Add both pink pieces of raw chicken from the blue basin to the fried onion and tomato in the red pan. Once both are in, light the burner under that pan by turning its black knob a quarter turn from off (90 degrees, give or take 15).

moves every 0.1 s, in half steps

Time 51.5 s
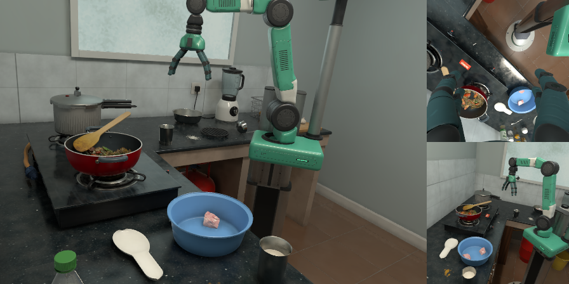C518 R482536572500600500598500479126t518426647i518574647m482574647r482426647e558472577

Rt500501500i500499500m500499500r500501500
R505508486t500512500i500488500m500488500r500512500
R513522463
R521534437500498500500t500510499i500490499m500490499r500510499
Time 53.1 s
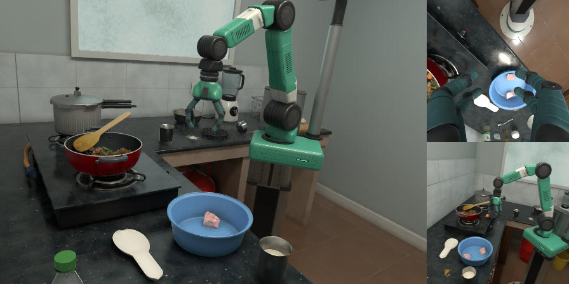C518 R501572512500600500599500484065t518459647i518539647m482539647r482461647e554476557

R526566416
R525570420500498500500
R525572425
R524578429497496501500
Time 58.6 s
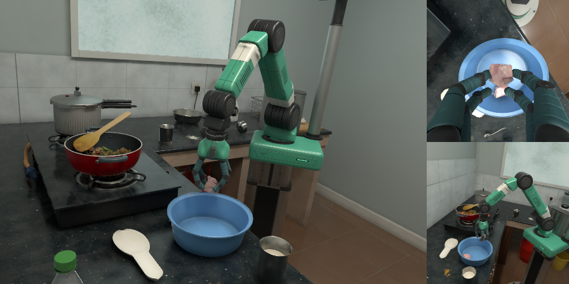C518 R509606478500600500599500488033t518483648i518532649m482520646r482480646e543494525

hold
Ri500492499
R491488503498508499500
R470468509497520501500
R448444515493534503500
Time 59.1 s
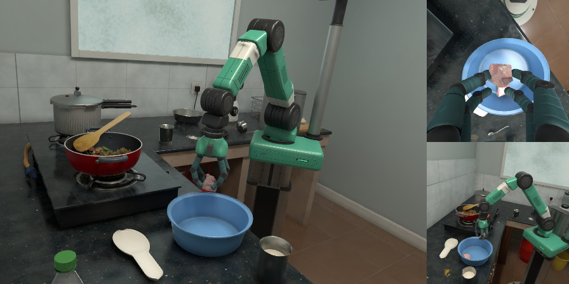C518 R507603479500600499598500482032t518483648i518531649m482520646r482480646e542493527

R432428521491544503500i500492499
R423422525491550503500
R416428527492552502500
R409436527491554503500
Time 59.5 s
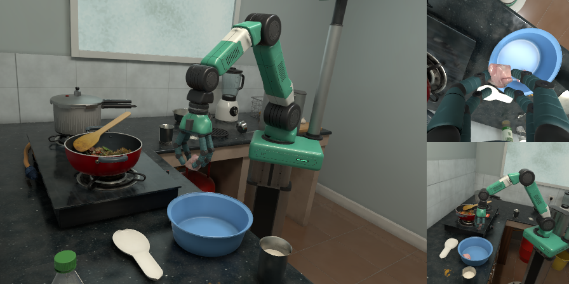C518 R492588484497600493587500451032t518483648i518531649m482520646r482480646e539489536

R406446528491554503500i500492499
R403454528491554503500
R402464530491552503500i500491499
R396476531491552503500
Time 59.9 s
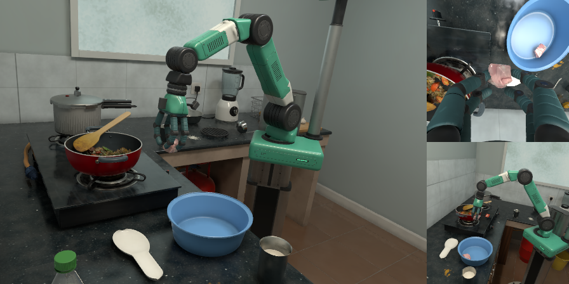C518 R472579490491599489562496422032t518483648i518531649m482520646r482480646e533490541

R391484532491554503500
R390492534491552503500
R388496533492552504500i500491498
R387498534492552504500
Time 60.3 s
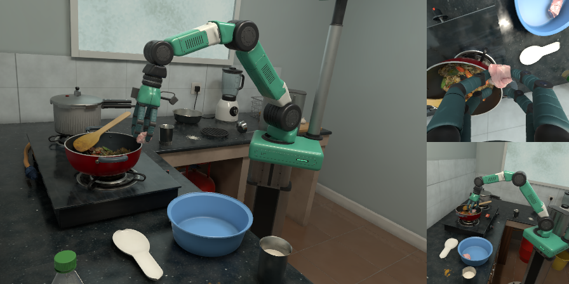C518 R449576496485598487529492405031t518483648i518530649m482520646r482480646e522497543

R388500533492552504500
R391508532491550503500
R394522531492550502500
R413548525497540498500
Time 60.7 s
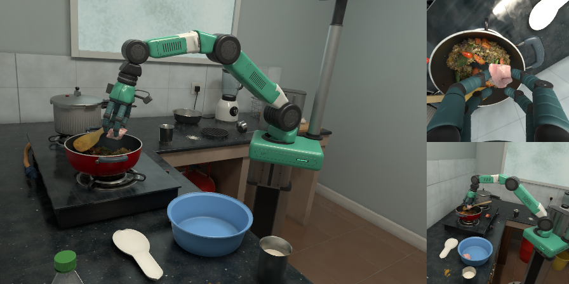C518 R427578503479597488494486401031t518483648i518530649m482520646r482480646e508511544

R438582516502526494500
R469598506503514492500
R487594501503506492500
R498574499502500494500
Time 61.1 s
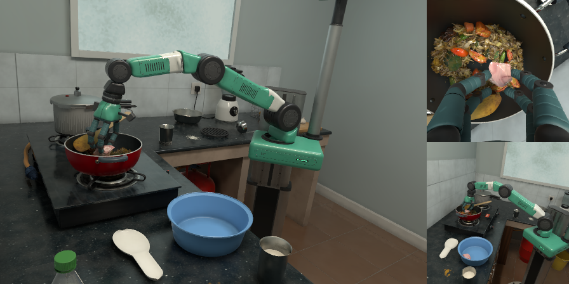C518 R418596506483598492480488403031t518483648i518530649m482520646r482480646e498528542

R500556500502498497500
R500534500
R501516498
hold
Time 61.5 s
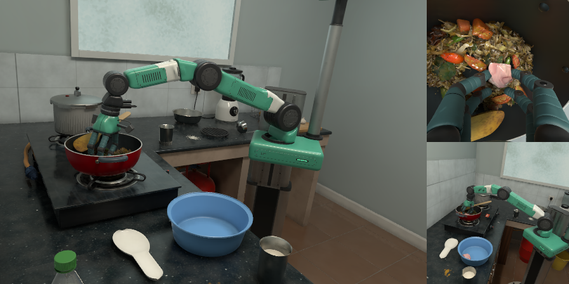C518 R418604506484599493480490402031t518483648i518530649m482520646r482480646e496532541

R500500500
hold
Rt500493498i500493497m500504500r500496500
R500498500t500479498i500505497m500516500r500484500
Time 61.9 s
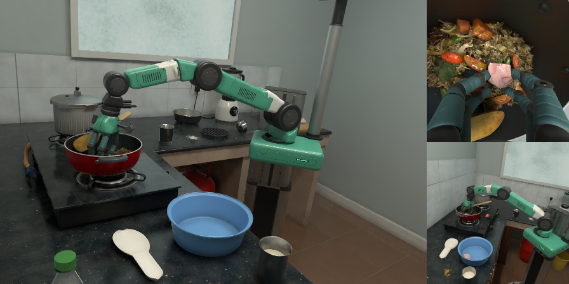C518 R418604506484599493480490402033t518480648i518529649m482520646r482480646e496532541

R500496500t500473497i500512497m500520500r500480500
R500494500t500477497i500515498
R500492500t500494500i500508500
R500488500t500504502
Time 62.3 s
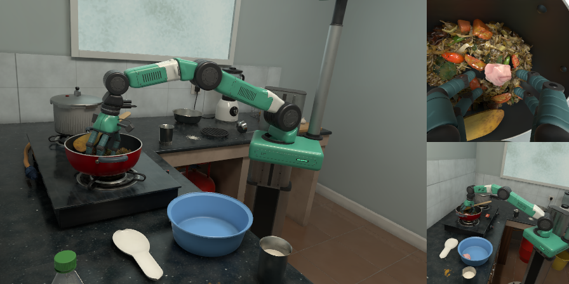C518 R418603506484598493480490402072t518453645i518541646m482539646r482461646e497531541

R500480500
R500460500498500503500
R503436499495500507500
R511410495496498509500i500499500
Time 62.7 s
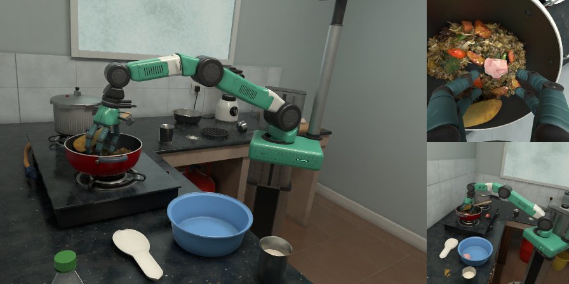C518 R418595506482598491481488403065t518460647i518541646m482540646r482460646e498527542

R524398490498492511500
R550412473499478509500
R573436460502468504500
R591466448504460501500
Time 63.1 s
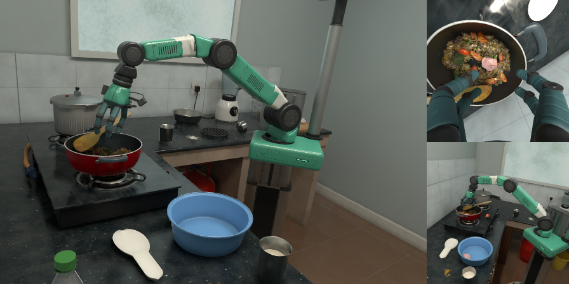C518 R427577501478597488495486401065t518460647i518540646m482540646r482460646e509511542

R598488441508456498500
R603500442509454497500
R604500440509454497500
R601500441508454496500
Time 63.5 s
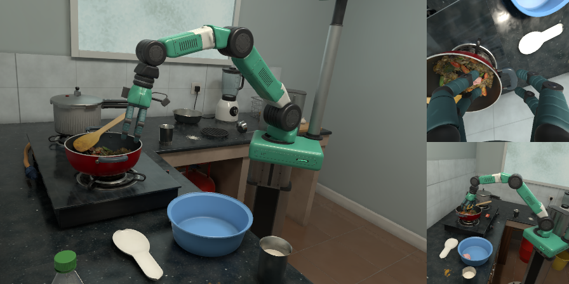C518 R448576489483598487526492404065t518460647i518540646m482540646r482460646e520501538

R601502441508454496500
R600510442508452496500
R600516442509452497500
R597528443509452497500
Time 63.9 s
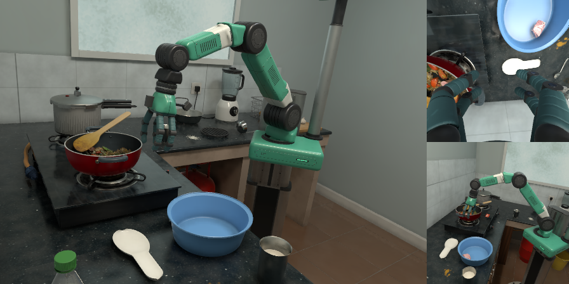C518 R469578476489599488556496417065t518460647i518540646m482540646r482460646e530497533

R594538443508452496500
R592552447508450496500
R585560449509450497500
R580570453509450497500
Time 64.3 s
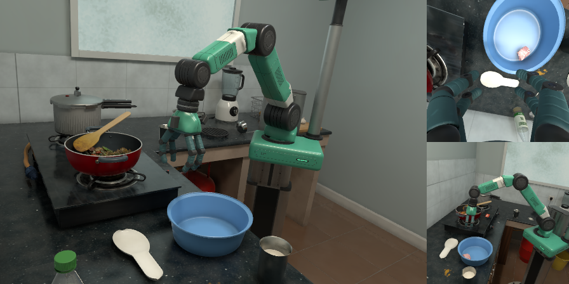C518 R488587466495600492581500442065t518460647i518540646m482540646r482460646e536498525

R575578454508452496500
R570586458508454496500
R565586462507456497500
R556576468507462497500
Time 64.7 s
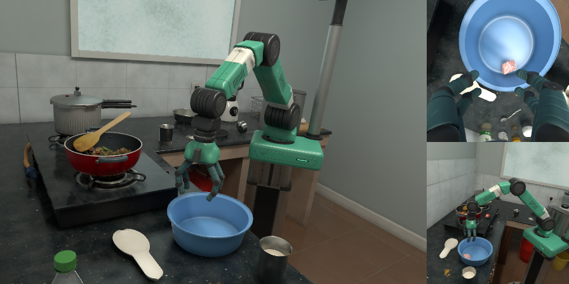C518 R503604457499600497596500472065t518460647i518540646m482540646r482460646e539505514

R543558476506470499500
R527538485503482499500
R514520490500490500500
R505508496
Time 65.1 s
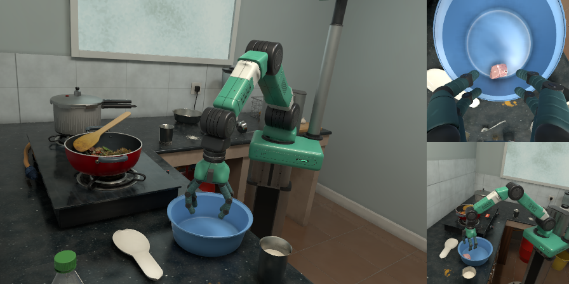C518 R509613453500600500599500487065t518460647i518540646m482540646r482460646e541510509

R503504499500498500500
hold
R500500500
hold
hold
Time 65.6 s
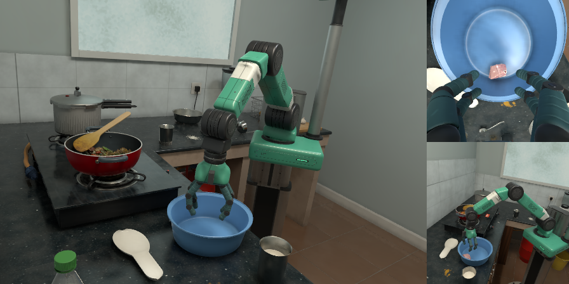C518 R509614453500600500599500488065t518460647i518540646m482540646r482460646e541511509

hold
R500522500500504500500t500498499i500503500m500503500r500497500
R500546500500510500500
R500570500501512498500t500498500
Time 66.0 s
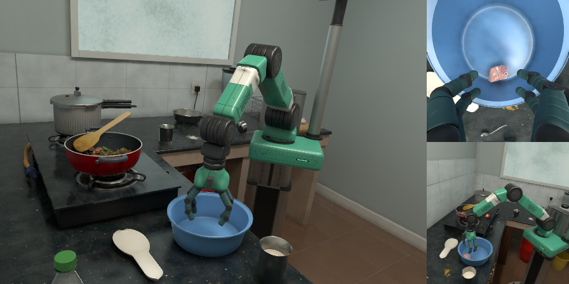C518 R509620453500600500599500483068t518458646i518542646m482542646r482458646e540513507

R500578500500512500500
R500576500
R500566500
R500550500
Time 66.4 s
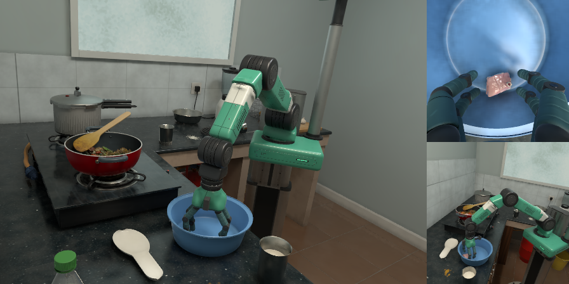C518 R509634453500600500598500479070t518457647i518543646m482542646r482458646e538521503

R500536500
R500520500
hold
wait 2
Rt500512500i500493500m500493500r500507500
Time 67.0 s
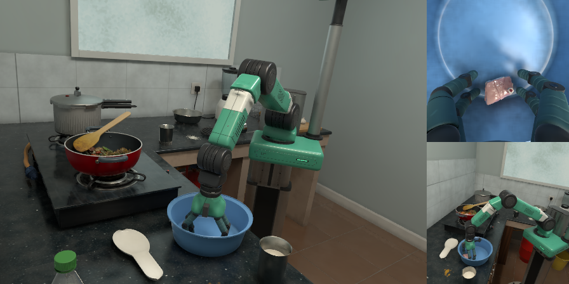C518 R509638453500600500598500479070t518457647i518543646m482542646r482458646e537524502

Ri500494501m500495502r500505502
Rt500511500i500494500
Rt500510500i500494501m500495501r500505501
Rt500510500i500494500m500493500r500507500
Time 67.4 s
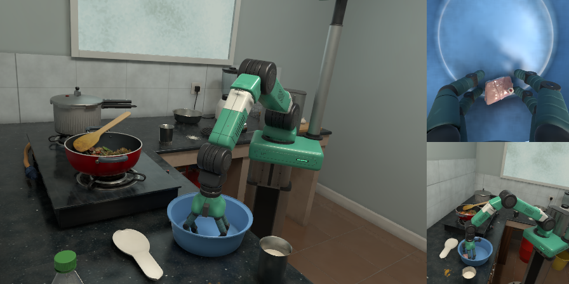C518 R509638453500600500598500479049t518471647i518536647m482537648r482463648e537524502

Rt500509500i500494501m500493500r500507500
Ri500494500m500493500r500507500
Ri500493500m500493500r500507500
Ri500493500m500493500r500507500
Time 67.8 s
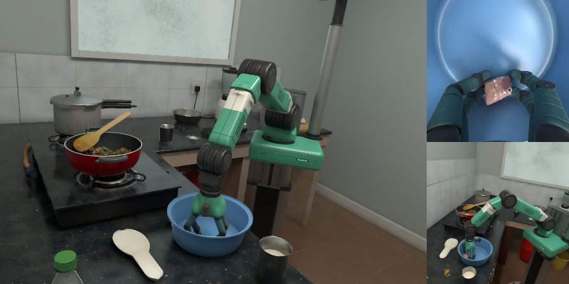C518 R509638453500600500598500479032t518480647i518528647m482531648r482469648e537524502

Ri500493500m500493500r500507500
Ri500493499m500492499r500508499
Rm500492499r500508499
Rm500492499r500508499
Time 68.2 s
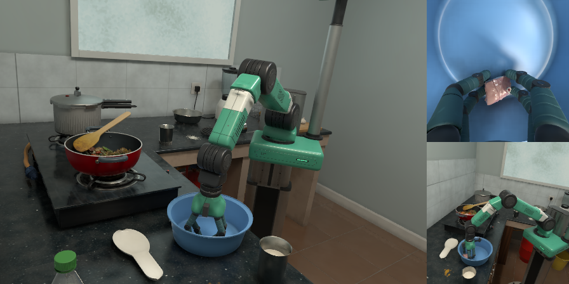C518 R509638453500600500598500479024t518480647i518520647m482530649r482471649e537524502

R500488500i500499500m500492499r500508499
R500464500m500492499r500508499
R499436502m500492499r500508499
R497416505m500491499r500509499
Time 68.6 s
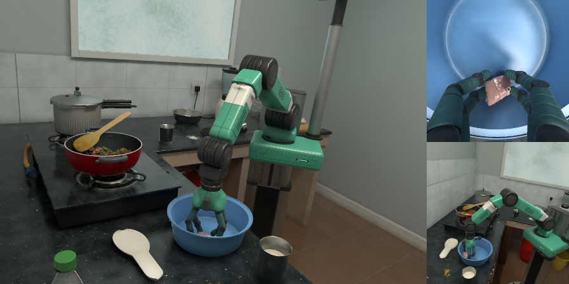C518 R509631453500600500598500479023t518480647i518520647m482528649r482472649e538520504

R492406509
R487406513r500509498
R484414516m500491498r500509498
R484428516
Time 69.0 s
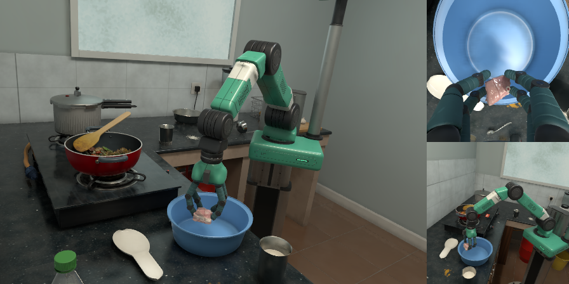C518 R507613455500600500598500479023t518480647i518520647m482528649r482473649e540509510

R488450511m500490498r500509498
R494478505m500491498
Rm500491498
Rm500491498
